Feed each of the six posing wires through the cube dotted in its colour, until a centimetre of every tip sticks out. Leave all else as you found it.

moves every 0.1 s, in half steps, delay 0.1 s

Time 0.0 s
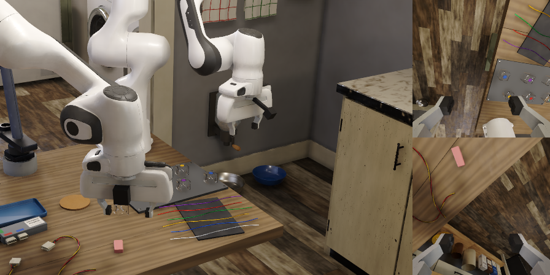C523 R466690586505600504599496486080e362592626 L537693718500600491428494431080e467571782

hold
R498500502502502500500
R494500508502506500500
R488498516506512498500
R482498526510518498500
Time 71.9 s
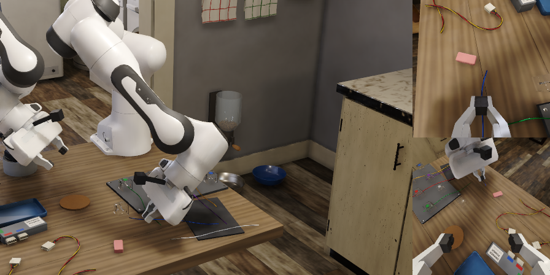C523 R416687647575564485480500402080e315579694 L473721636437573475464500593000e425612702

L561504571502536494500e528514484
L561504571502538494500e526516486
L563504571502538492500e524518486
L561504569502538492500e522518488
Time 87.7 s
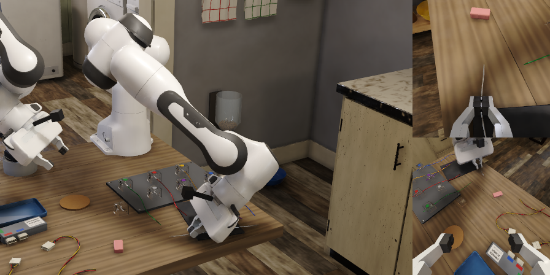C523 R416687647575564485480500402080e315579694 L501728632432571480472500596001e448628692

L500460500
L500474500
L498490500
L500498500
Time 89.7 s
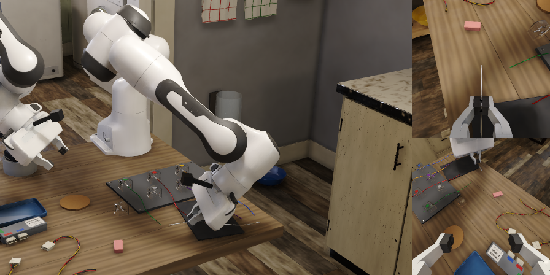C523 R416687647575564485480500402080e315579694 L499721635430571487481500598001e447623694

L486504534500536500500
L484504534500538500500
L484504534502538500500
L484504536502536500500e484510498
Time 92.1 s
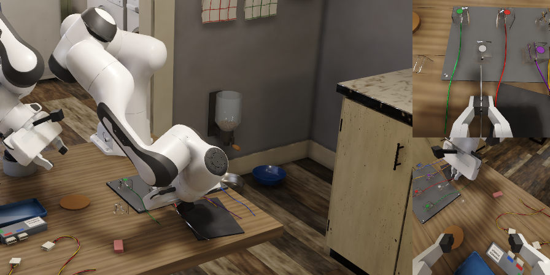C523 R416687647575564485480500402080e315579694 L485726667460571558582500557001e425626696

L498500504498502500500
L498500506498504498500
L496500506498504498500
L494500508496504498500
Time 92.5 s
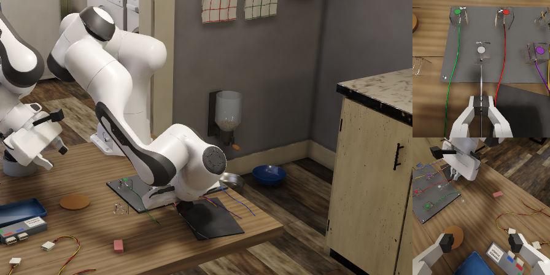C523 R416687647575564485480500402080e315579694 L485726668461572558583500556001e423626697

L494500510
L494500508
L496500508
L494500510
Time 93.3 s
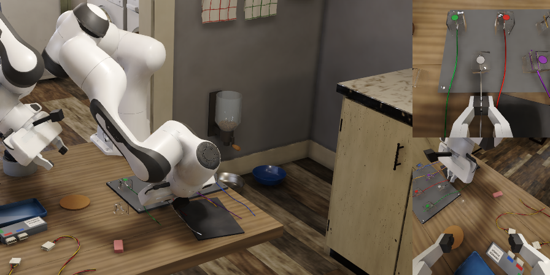C523 R416687647575564485480500402080e315579694 L482726672462573557584500555001e419624699

L494502508
L494502508
L494500510502500500500
L494500510
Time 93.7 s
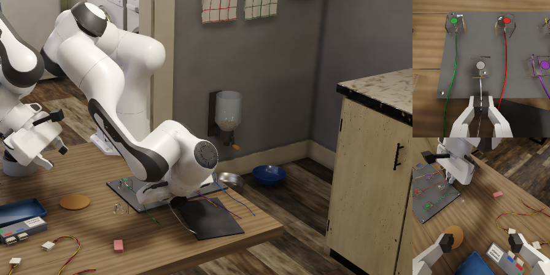C523 R416687647575564485480500402080e315579694 L481726674462573557584500555001e418623700

L494502508502500502500
L494502508
L494502508502500502500
L494502508502502502500
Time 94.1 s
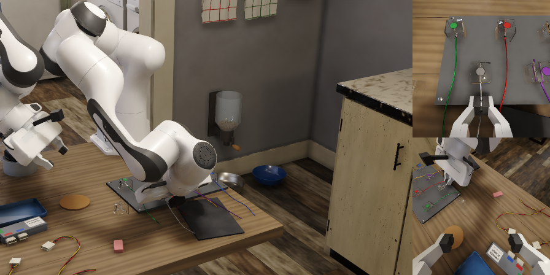C523 R416687647575564485480500402080e315579694 L479726675462572558584500555001e417623700

L494502510
L494500508502500500500
L496500506
L496500504502500502500
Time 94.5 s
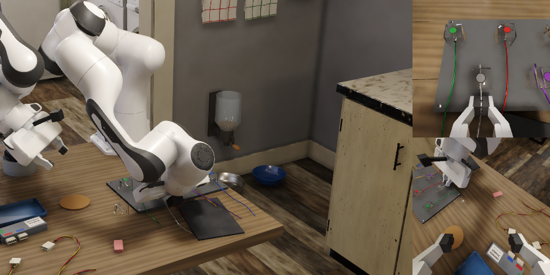C523 R416687647575564485480500402080e315579694 L478726677462570560584500554001e416623701

hold
L500500500500500500512
hold
L500498500
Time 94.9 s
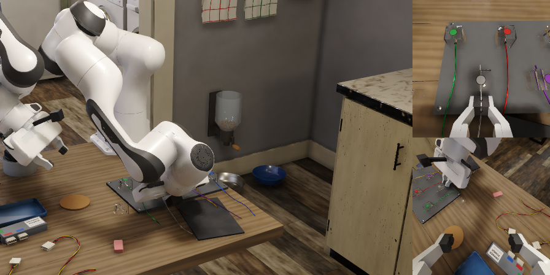C523 R416687647575564485480500402080e315579694 L478726678461570560584500554001e416623701

hold
hold
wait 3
L500496500
L502488498
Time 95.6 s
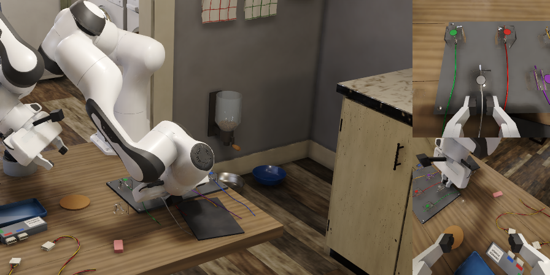C523 R416687647575564485480500402080e315579694 L478726678461570560584500554013e416622701

L504476498e496492504
L504466500
L504452510
L506438520500500500540e490462524
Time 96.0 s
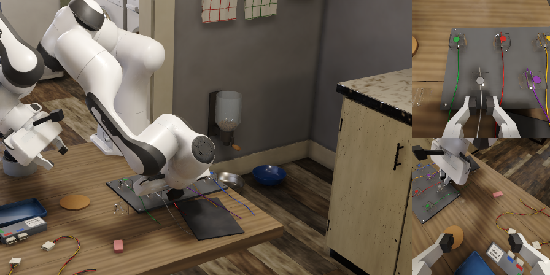C523 R416687647575564485480500402080e315579694 L479720678461570560584500554013e416620702

L506426532498500498540e482456534
L503422540498500498540e479450540
L503426542500500500540e483454540
L503436538500500500540e486462536
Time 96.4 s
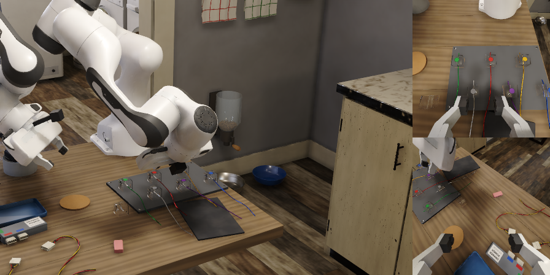C523 R416687647575564485480500402080e315579694 L480704685462572558584500554043e412610709

L504454526500500500530e490474526
L502472516
L500488508502502500500
L500496502
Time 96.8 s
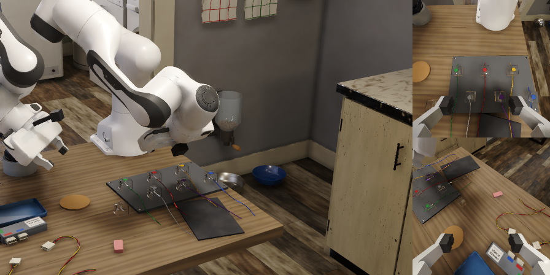C523 R416687647575564485480500402080e315579694 L480695691462572558584501555080e410604715

hold
hold
hold
hold
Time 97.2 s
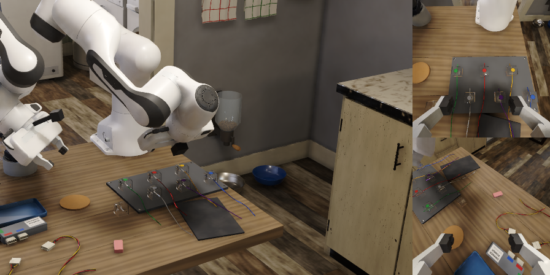C523 R416687647575564485480500402080e315579694 L480695691462572558584500554080e410603715

hold
hold
hold
hold
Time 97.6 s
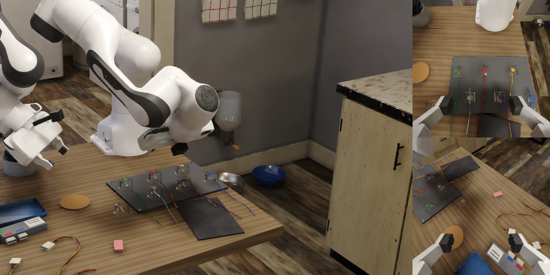C523 R416687647575564485480500402080e315579694 L480695691462572559584500554080e410603715

done
